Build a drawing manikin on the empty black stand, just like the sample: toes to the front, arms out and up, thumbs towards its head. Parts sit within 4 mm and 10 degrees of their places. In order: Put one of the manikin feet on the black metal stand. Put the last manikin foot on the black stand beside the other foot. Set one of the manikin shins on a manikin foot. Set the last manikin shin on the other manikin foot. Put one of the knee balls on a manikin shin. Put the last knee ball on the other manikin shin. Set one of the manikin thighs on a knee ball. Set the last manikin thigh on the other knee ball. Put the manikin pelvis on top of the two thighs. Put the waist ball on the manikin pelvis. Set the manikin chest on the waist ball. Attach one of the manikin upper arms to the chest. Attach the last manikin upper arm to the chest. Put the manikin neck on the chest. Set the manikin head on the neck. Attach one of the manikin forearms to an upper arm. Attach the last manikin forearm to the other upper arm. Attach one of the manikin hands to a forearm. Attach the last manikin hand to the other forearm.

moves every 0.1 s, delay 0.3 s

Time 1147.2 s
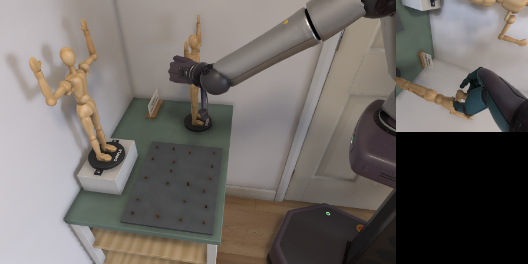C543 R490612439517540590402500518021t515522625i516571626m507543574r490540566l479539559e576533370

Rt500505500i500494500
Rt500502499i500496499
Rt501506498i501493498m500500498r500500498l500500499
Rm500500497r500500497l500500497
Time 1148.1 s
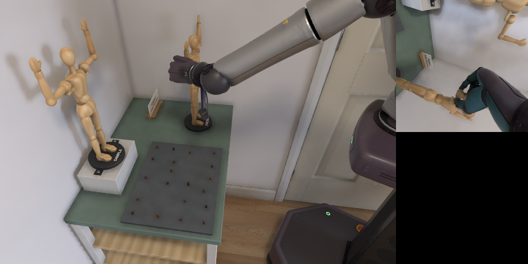C543 R490612439516540590402500518010t515528624i516563626m507544571r490540563l479540557e576533370

hold
Rt500506499i500495499
Rt500502500i500498500m500500501l500500501
Rt500499500i500501500m500500502r500499501
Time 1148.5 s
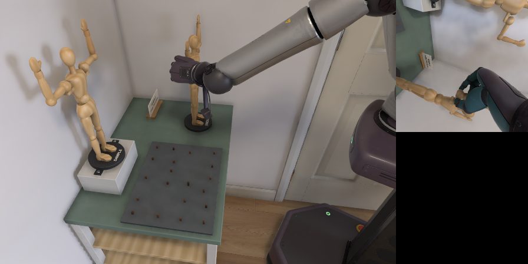C543 R490612439514540590401500516010t515528625i516563626m507544567r490541560l479541554e577533370

Rt500497500i500503500
Rt500495500i500505500
Rt500493499i500508499m500500502r500500502l500500501
Rt500496499i500505499m500499503r500501503l500500502
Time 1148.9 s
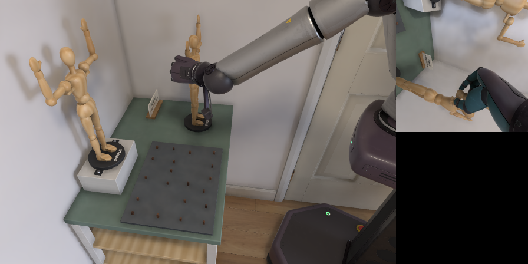C543 R490612439514540590401500516012t515527625i515565626m507544568r490540560l478541555e577532370

Rm500499503r500501503
R501499499m499500504r500500502l500500502
R501497495r500500502
R500494489r500500502
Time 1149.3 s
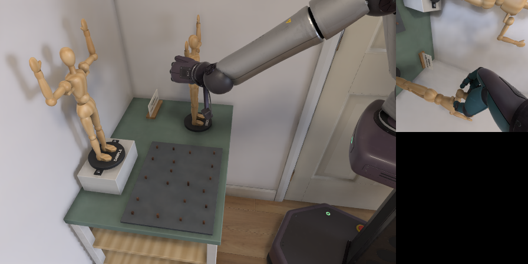C543 R490612439514540590401500516021t515521624i515572625m507543571r490540563l478541556e577532370

R499491483l501498502
R498489480
R499492485l500499501
hold
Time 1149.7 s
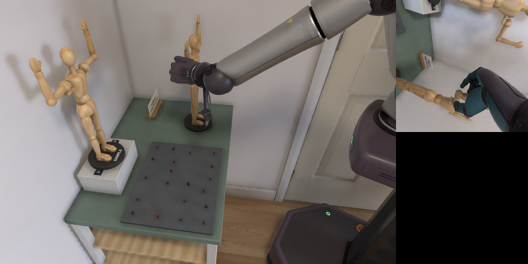C543 R490611437514540590401500515021t515521624i515572625m506543574r490540565l478541558e578532370

hold
hold
R504491498l501500500
R508483495
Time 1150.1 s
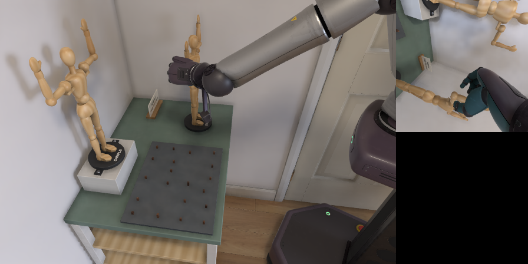C543 R489609432514540590401500516021t515521624i515572625m506543574r490540566l478539559e579531368

R517475488
R525472482
R532472475
R536475471
R539480469
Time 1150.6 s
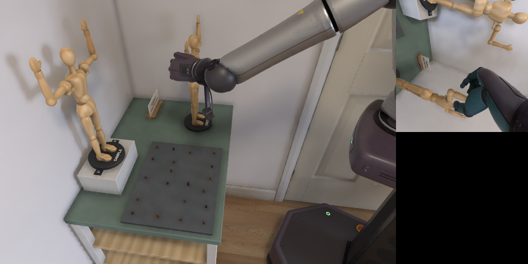C543 R492604430514540590401500516021t515521624i515572625m506543574r490540566l479539559e583528368

R541485468t500493500i499507500
R540492470t500481500i499519500
R536498473t500471500i500529500
R526506480t501474499i501524499
